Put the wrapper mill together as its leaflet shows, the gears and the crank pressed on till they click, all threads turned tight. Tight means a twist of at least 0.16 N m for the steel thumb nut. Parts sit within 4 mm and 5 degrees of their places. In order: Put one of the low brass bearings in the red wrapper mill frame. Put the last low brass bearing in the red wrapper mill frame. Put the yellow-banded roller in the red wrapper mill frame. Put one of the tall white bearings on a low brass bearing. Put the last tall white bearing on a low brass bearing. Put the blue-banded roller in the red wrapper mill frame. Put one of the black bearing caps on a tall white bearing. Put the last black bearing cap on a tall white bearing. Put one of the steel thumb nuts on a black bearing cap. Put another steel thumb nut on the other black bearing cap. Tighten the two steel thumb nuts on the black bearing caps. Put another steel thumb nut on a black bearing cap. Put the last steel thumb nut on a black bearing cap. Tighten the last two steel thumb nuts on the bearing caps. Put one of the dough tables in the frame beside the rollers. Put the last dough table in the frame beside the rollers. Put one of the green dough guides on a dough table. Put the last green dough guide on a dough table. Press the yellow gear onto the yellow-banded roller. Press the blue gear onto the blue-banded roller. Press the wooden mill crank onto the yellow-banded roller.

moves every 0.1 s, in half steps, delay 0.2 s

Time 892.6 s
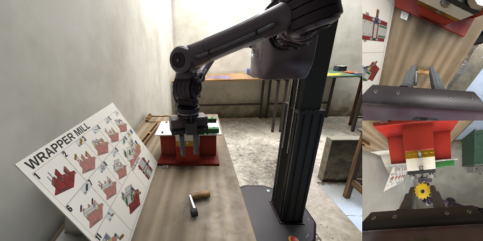C520 R513574495493521402600500493035e567504598 L508584388500600500598500520031e568487357

R502572507
R502548492
R500524477
R499506471
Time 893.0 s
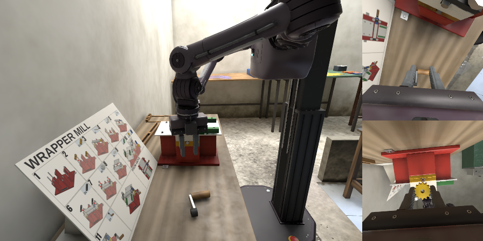C520 R513588496493520402600500493035e564513593 L508584388500600500598500520031e568487357

R501500482
hold
R502498500
hold
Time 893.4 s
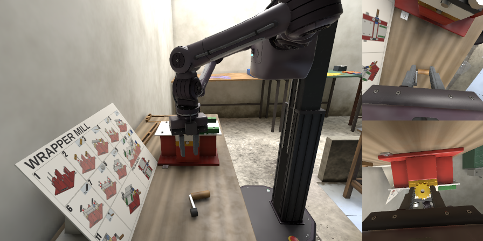C520 R512589491493521402600500492035e563515591 L508584388500600500598500520031e568487357

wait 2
R500498500
hold
R500500502
hold
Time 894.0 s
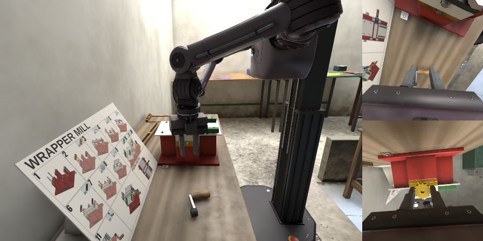C520 R512589491493521402600500492035e562515591 L508584388500600500598500520031e568487357

hold
hold
R504498499500500502500
R505498495
R504498491
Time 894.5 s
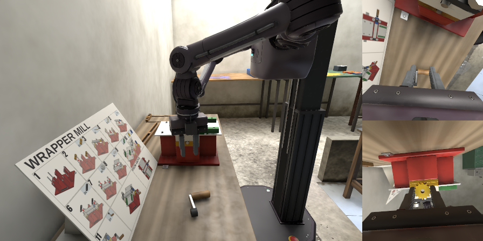C520 R512589491493521402600500492035e562515591 L508584388500600500598500520031e568487357

R503498488
R502498490
R502498490
R501498490
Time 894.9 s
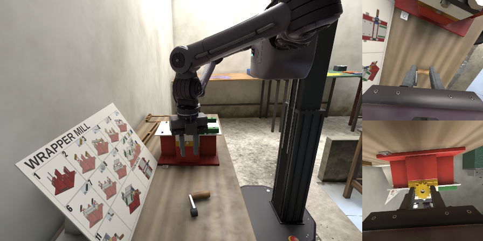C520 R512589489492521402600500492035e562515590 L508584388500600500598500520031e568487357

R501500490
R501498490
R501498490
R502498490
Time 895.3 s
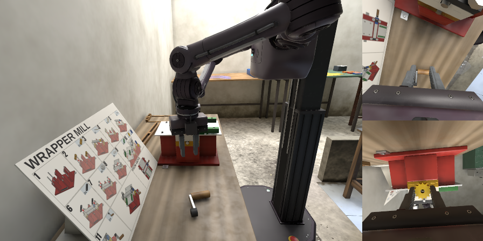C520 R512589487493521402600500492035e561516589 L508584388500600500598500520031e568487357

R502498492
R502498490
R501498490
R501498490
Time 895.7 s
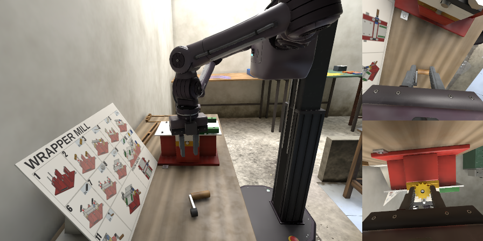C520 R512589485492521402600500492035e560517588 L508584388500600500598500520031e568487357

R501498490
R502498490
R502498490
R501498490
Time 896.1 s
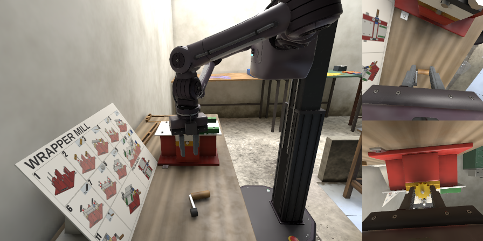C520 R512589482492521402600500492035e559517587 L508584388500600500598500520031e568487357

R501498490
R502498490
R502498490e492500492
R502498490e490500489
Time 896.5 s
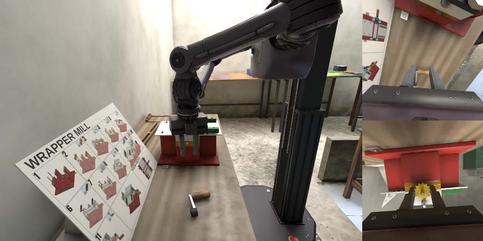C520 R512589480492521402600500492035e558518586 L508584388500600500598500520031e568487357

R501498488
R502498486
R502498484
R501498480
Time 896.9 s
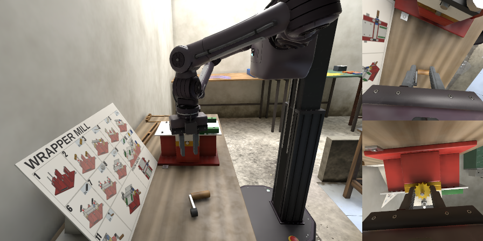C520 R512589480492521402600500492035e558517585 L508584389500600500598500520031e568486357

R502498478
R502498476
R501498473
R501498496500500500500
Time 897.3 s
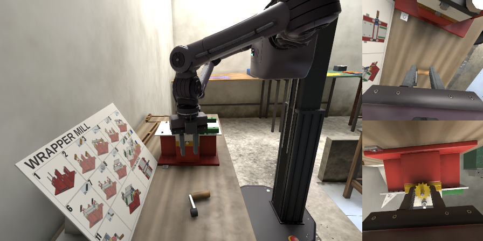C520 R511589479492521402600500492035e557517585 L508584389500600500598500520031e568486357

R503498497
hold
hold
hold
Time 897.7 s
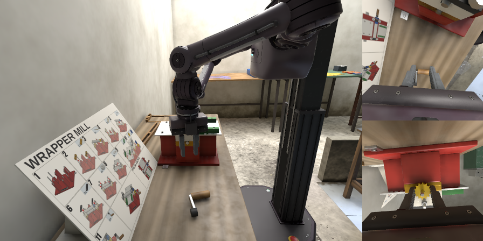C520 R511589479492521403600500492035e558517585 L508584388500600500598500520031e568486356

hold
R502496499
R503496505
R504498509
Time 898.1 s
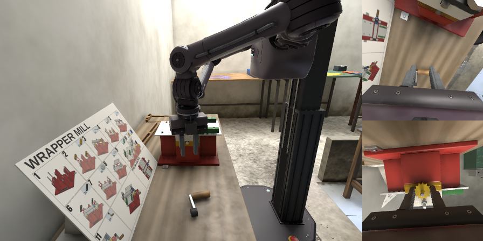C520 R512589479492521403600500492035e558517585 L508584388500600500598500520031e568486356

R505498514
hold
hold
hold
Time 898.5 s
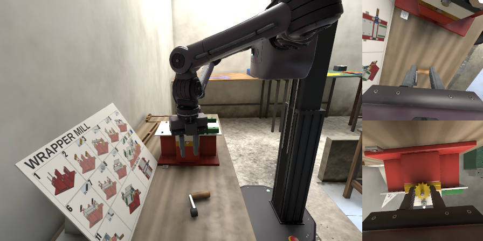C520 R512589480492521403600500492035e558517586 L508584388500600500598500520031e568486356

R503498505
R502498499500500500512
hold
hold
hold
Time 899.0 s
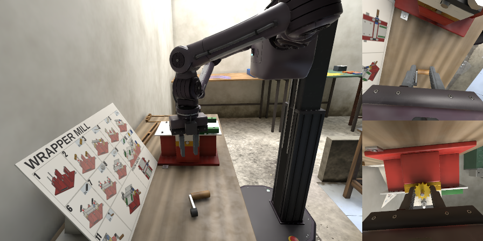C520 R512589480492521403600500492035e558517586 L508584388500600500598500520031e568486357

hold
R502498500
hold
hold
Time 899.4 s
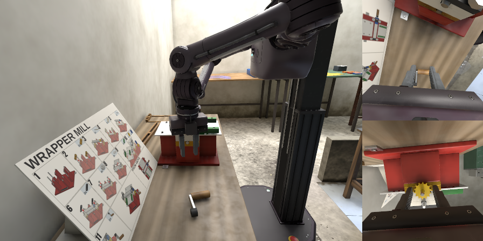C520 R512589479492521403600500492047e558517586 L508584388500600500598500520031e568486357

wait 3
R503500503
hold
hold
R501498502
hold
R501498504
R503498519
R505494536
R504484532
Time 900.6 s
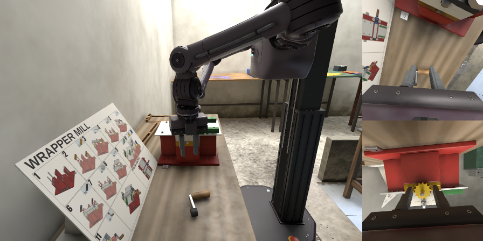C520 R512589480492521403600500492047e559517587 L508584388500600500598500520031e568486357

R503476521500500500506
R504476517504502493500
R504482524509504482500
R504496540515508467500
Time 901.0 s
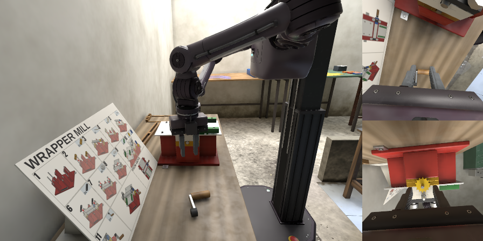C520 R512585486492522403600499491047e561512591 L508584388500600500598500520031e568486357

R505508559522514454500
R506516574530522446500
R507518584534528439500
R508518591537534435500e529466524
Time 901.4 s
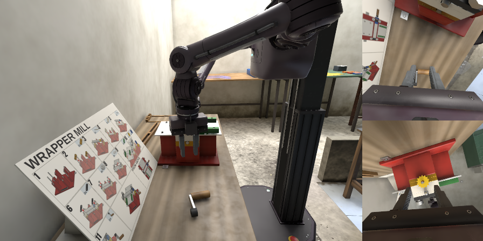C520 R513586499491541409592469477053e566504597 L508584388500600500598500520031e568486357

R507518593537538437500
R508518591537544443500
R507518593539548446500
R507516593538552450500
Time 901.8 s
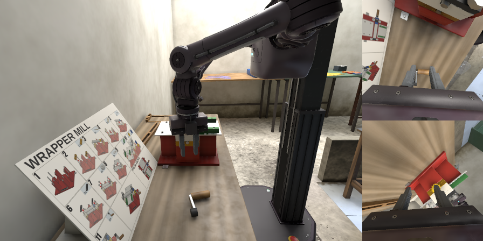C520 R514590517493565424563444446053e573497602 L508584388500600500598500520031e568486357

R505516592539556454500
R505516592540558459500
R507516595541562463500e490482498
R506514597541564469500
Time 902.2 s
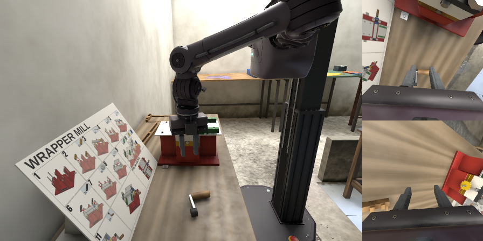C520 R515594537495586449512450414053e576493604 L508584388500600500598500520031e568486357

R507512595541566476500
R506512590540564481500
R506512582536560487500
R504510565529548491500
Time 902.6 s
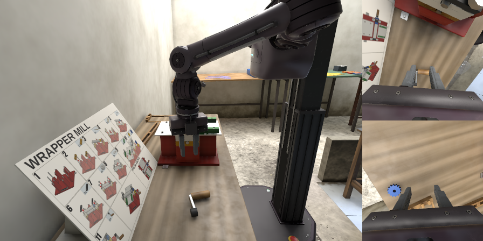C520 R517597561498599483453484413053e575491604 L508584388500600500598500520031e568486357

R505510547522534495500
R504518526513518499500
R502524509504506499500
R501516502502502500500
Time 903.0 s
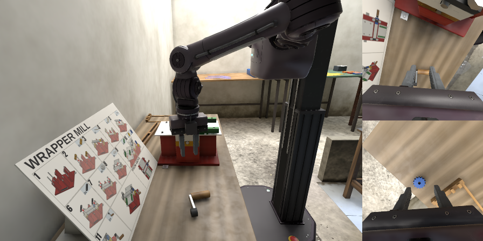C520 R518599571500600499431499427053e573492603 L507584388500600500598500520031e568486357

hold
hold
hold
hold
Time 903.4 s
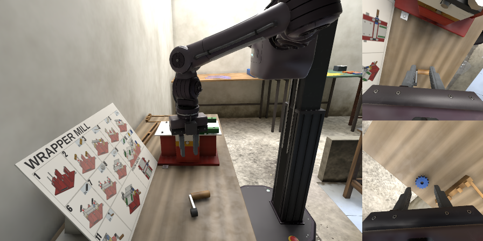C520 R518602572500600501430500428053e573493602 L508584388500600500598500520031e568486357

R502514499498500500500
R505530497
R506538500
R504540501
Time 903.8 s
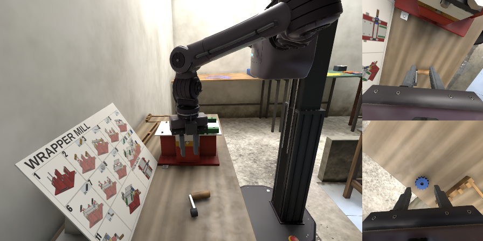C520 R518607571500600500430500428053e572494602 L508584388500600500598500520031e568486357

R502532499
R502522500
R502510500
R502502499
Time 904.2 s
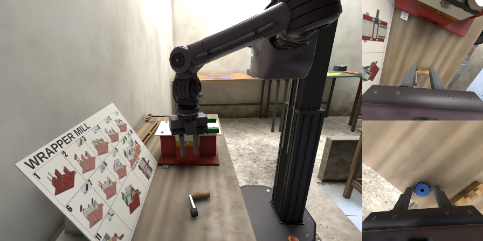C520 R518613571500600500430500428053e570497600 L508584388500600500598500520031e568486357

hold
R502498500500500500469
hold
hold
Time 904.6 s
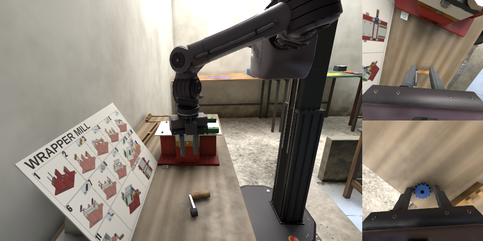C520 R518613571500600500430500428053e569497600 L508584388500600500598500520031e568486357

hold
hold
hold
hold
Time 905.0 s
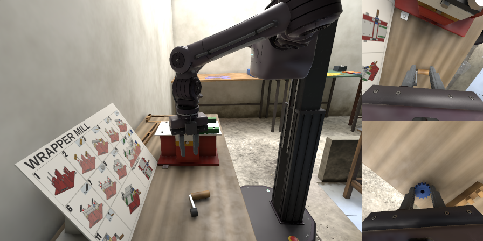C520 R518613571500600500430500428035e569497600 L508584388500600500598500520031e568486357

hold
R502478499 L502506484500500500495
R503460497498498500500 L503514466
R502454484491488502500 L506522444
R500458467483474504500 L506528427
R497462448471458507500 L504534419
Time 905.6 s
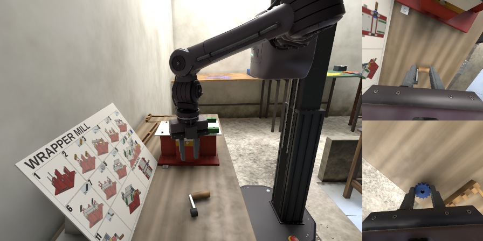C520 R518606569499600495435496424034e572495602 L508588379501600500598499520026e570488355

R495464431462446511500 L502536420500500502500
R495466422459440516500 L503536439
R497468417457438524500 L504536460
R496472418455440530500 L503532482
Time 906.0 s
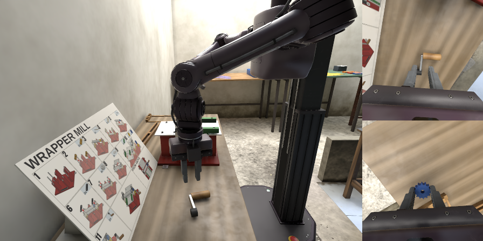C520 R517598553497594467473467409034e577494604 L508596363500600501598500520026e573490354

R496474418454442534500 L503526497
R496476418455444540500 L501514502
R496476418456448544500 L501504502
R496476420457452549500
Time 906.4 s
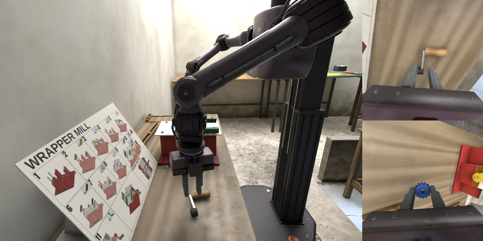C520 R516592534495576436525439425034e579496605 L508601362500600500598500520026e571492355

R496478420457456555500 L502498500
R498478421458462559500
R497476423457466561500e475532483
R497476425457472563500
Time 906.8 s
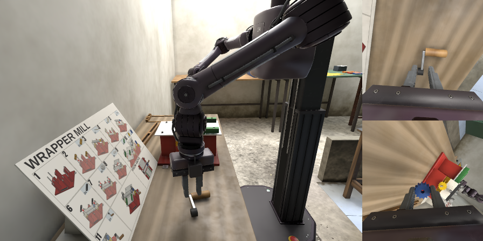C520 R514587517493549413571441461034e577502604 L508602362500600500598500520026e571492355

R497476423458476566500
R497476425460484566500
R498478429461488564500
R499482438468494552500
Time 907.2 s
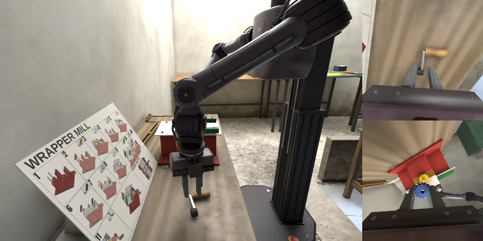C520 R513582502493521402595472487034e571512598 L508602362500600500598500520026e571492355

R500486444476498537500
R499492454487500519500
R499496463
R499498481
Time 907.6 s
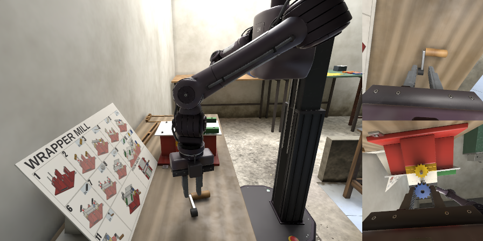C520 R512580489493500400600499493034e567522591 L508602362500600500598500520026e571492355

R501498496500500500500
hold
hold
R504500501
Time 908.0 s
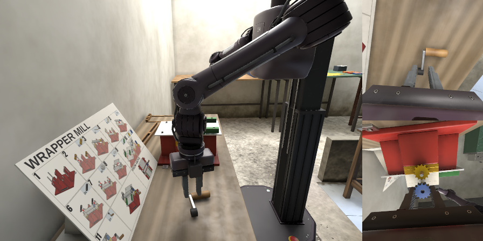C520 R512579486493500400600499493034e566523590 L508602362500600500598500520026e571492355

hold
L501498502
L501496504
hold
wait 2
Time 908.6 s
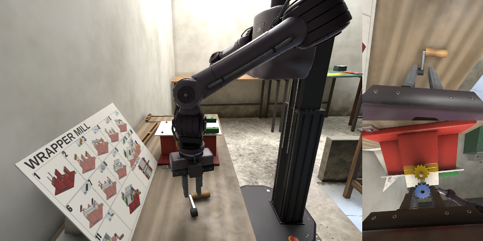C520 R512579486493500400600499493034e566523590 L508601362500600500598500520026e571492355

R502498499
R501498494
R502498490500500502500
R502498490
R502498490
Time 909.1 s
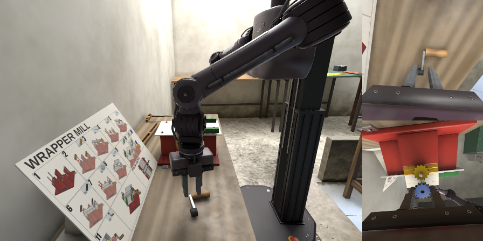C520 R512579485493500400600499493034e565523589 L508601362500600500598500520026e571492355

R501498490
R500498492
R500498492
R502498490
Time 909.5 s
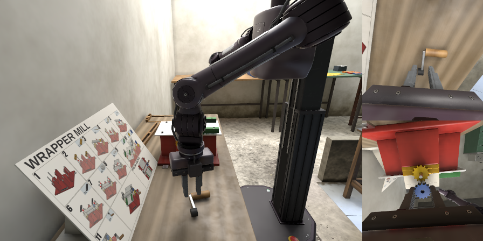C520 R512579482493500400600500493034e565524588 L508601362500600500598500520026e571492355

R502500490
R502500490
R500498492
R501498490
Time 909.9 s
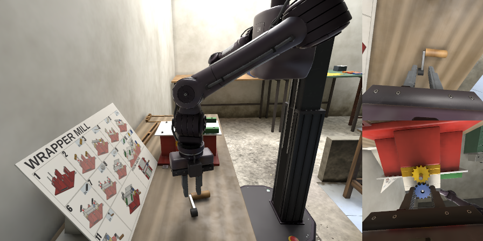C520 R512579480493500400600500493034e564524587 L508601362500600500598500520026e571492355

R500498492
R502498492
R502498490
R501498488
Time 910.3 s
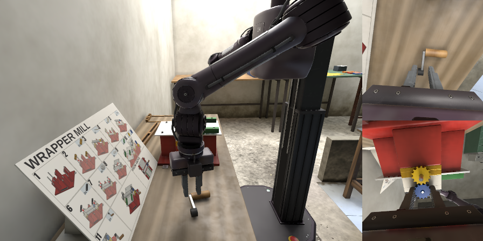C520 R512579479493500400600500493034e563524587 L508601362500600500598500520026e571492355

R502498484
R503498482 L502500499
R501498480
R502498478
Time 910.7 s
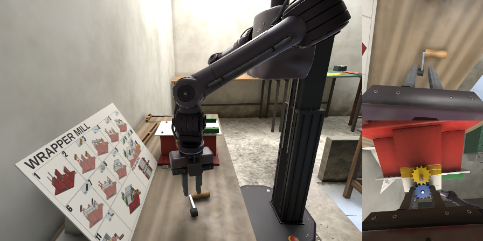C520 R512579479493500400600500493034e563525586 L508601363500600500598500520026e571492355

R502500476
R501500473
R501500496
R502498499
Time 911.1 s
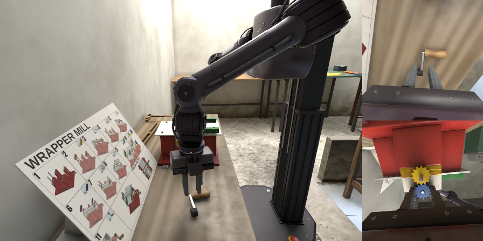C520 R512579478493500400600500493035e563525586 L508601363500600500598500520026e571492355

hold
hold
hold
hold
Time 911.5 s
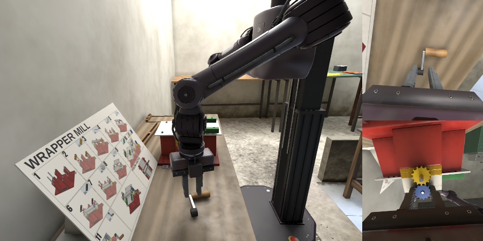C520 R511579478493500400600500493034e563525586 L508601362500600500598500520026e571492355

R503498503
R504498509
R505498514
R504498517
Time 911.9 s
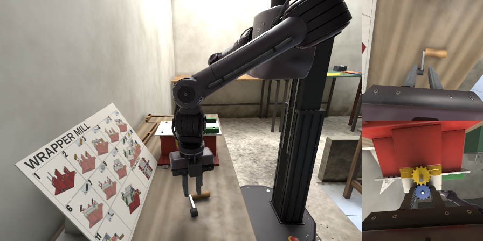C520 R512579479493500400600500493034e563525587 L508602362500600500598500520026e571492355

hold
hold
hold
R503498505
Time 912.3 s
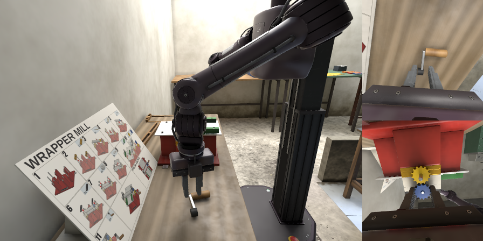C520 R512579480493500400600500493034e564524587 L508602362500600500598500520026e571492355

R502498500
R501498496
R501498494500500500513
R501498494
